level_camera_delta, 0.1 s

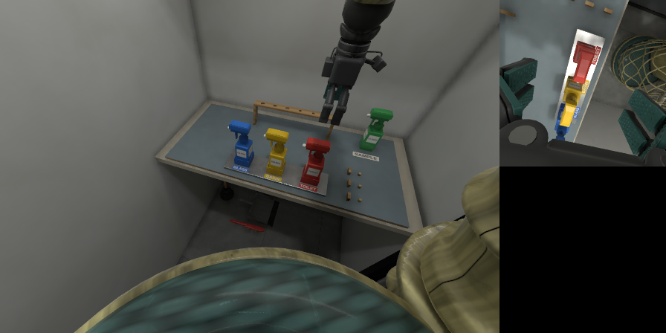R 227 310 473, 1 100 0, -33 0 -94, 112. Camera 643, 0 76 65, 100 0 0

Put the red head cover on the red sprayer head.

done
